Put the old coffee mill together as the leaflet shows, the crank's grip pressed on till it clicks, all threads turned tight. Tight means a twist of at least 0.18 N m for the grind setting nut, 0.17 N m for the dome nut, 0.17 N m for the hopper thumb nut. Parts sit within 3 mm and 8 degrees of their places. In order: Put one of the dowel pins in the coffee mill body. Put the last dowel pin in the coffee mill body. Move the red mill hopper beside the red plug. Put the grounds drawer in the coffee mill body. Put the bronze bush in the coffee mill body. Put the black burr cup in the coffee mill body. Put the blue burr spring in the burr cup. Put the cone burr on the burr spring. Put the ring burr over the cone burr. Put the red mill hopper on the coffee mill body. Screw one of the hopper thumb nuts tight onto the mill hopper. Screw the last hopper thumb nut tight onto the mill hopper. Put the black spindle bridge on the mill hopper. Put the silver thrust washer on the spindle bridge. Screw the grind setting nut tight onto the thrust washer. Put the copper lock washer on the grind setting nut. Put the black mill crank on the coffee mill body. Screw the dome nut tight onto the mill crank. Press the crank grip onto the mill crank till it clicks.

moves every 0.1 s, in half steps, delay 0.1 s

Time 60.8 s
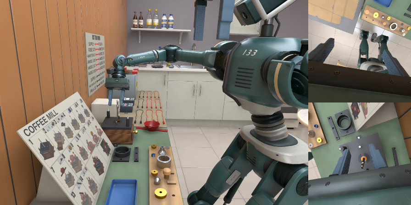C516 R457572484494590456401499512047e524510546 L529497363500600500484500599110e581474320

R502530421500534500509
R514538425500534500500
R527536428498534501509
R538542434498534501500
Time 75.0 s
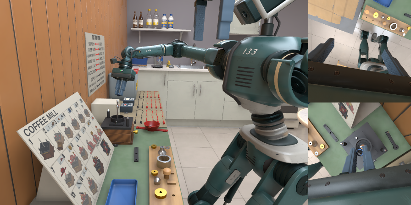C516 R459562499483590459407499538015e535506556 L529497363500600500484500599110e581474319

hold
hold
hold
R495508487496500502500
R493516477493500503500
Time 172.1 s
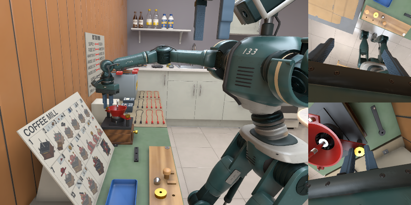C516 R444583510501600501413500548021e514512531 L529496363500600500484500599110e581474319

R499500498500606500500
R499500498500606500500e498490496
R499500498500604500500
R499500498500606500500
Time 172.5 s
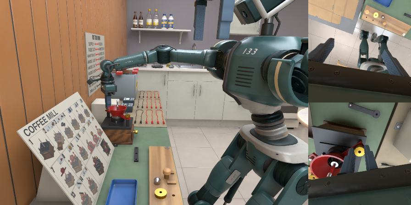C516 R444583510501600501484499599021e514511531 L529496363500600500484500599110e581474319

R497500499500606500500
R497500499500606500500
R497500499501606502500
R497500499501608502500
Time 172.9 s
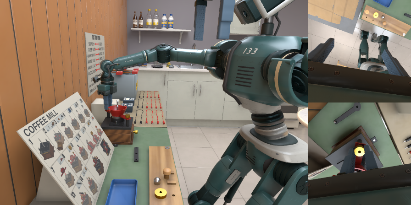C516 R444583510500600501551499586021e514510531 L529496363500600500484500599110e581474319

R497500499500606500500
R498500501500606500500e498492494
R500500500500606500500
R500500500500606500500
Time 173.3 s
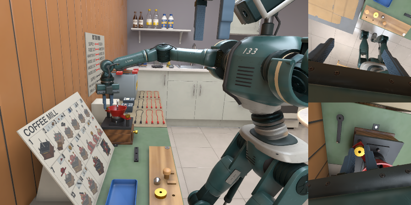C516 R444583510500600501599500514021e514509530 L529497363500600500484500599110e581474319

R500500500500608500500
R500500500500606500500
R500500500500606500500
R500500500500598500510e498490494
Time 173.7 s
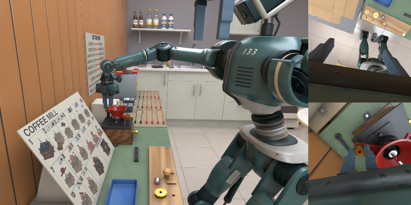C516 R444583510500600501584500446021e514508530 L529496363500600500484500599110e581474319

R500500500500560500500
R500500500500522500500
hold
R500500500500492500500
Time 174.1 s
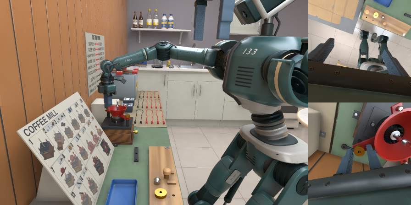C516 R444583510500600501559501419031e514507529 L529497363500600500484500599110e581474319

R500500500500454500500
R500500500500416500500
R501502502500398500500
R500502500500396500500
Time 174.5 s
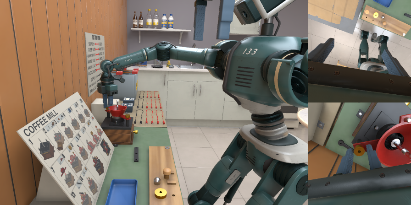C516 R444583510500600501587500451031e514508530 L529497363500600500484500599110e581474319

R500500500500394500500
R498498501500394500500
R500500500500394500500
R500502500500394500500
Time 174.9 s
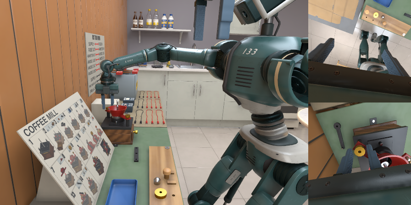C516 R444583510501600501593499537031e514510530 L529497363500600500484500599110e581474319

R500500500500392500500e503498501
R500500500501394502500
R499500498501394502500
R500500500500394500500
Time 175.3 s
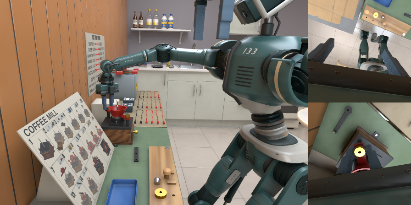C516 R444583510500600501546499589031e514510531 L529496363500600500484500599110e581474319

R500500500500396500500
R500500500500394500500
R500500500500394500500
R500500500500394500500
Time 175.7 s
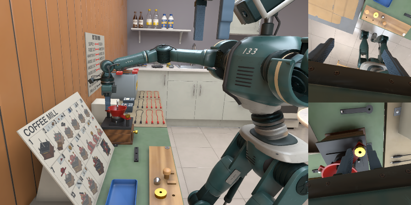C516 R444583510500600501469499595031e514512531 L529497363500600500484500599110e581474319

R501500502500394500500
R501500502500394500500
R500500500500394500500e497498497
R499500498500394500500
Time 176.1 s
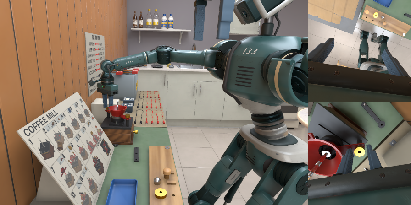C516 R444583510500600501410500544031e514512532 L529497363500600500484500599110e581474319

R499500498500394500500
R501502502500394500500
R500500500500394500500
R500500500502394499500
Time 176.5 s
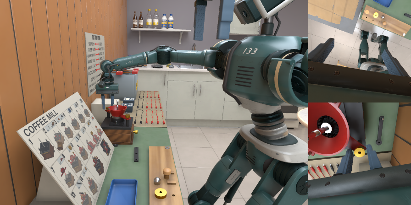C516 R444583510500600501406500466031e514513532 L529497363500600500484500599110e581474319

R500500500500394500500
R500500500500394500500
R500500500500394500500
R500500500500402500500
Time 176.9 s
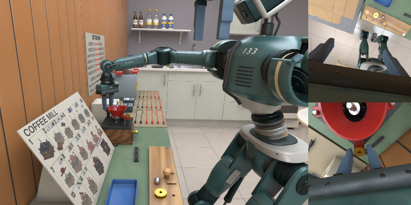C516 R444583510500600501459501409031e515514532 L529497363500600500484500599110e581474319

R500500500500438500500
hold
hold
R500500500502500499469
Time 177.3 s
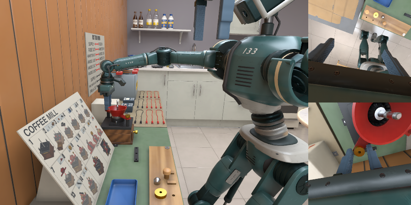C516 R444583510500600501496501400031e515515532 L529497363500600500484500599110e581474319

hold
hold
hold
hold
